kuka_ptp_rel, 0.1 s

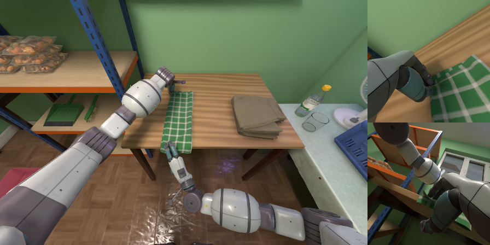R joints 44 35 -81 108 -95 -60 117, 522 78 742, 85 39 -36, 33 14 93, 70, tips 21 12 153, 30 103 154, 6 103 154. L joints 77 17 -46 71 16 -66 42, 954 87 791, 10 1 -100, -99 -7 -10, 4, tips 19 -47 151, 29 -69 154, 5 -74 154. Torso joints 437. Base. Head 0 52. Camera 211 0 1385, 62 0 -78, 0 -100 0

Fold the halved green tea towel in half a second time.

R: PTP_REL {A1 -0.03, A2 -0.01, A3 0.05, A4 0.04, A5 0.19, A6 0.04, A7 -0.05}
R: GRIP(67.1)
L: PTP_REL {A1 0.54, A2 -0.37, A3 0.09, A4 -1.04, A5 0.82, A6 -0.45, A7 -0.70}
L: GRIP(37.2)
L: SET_thumb({thumb_x 1.0, thumb_y 2.8, thumb_z 0.3})
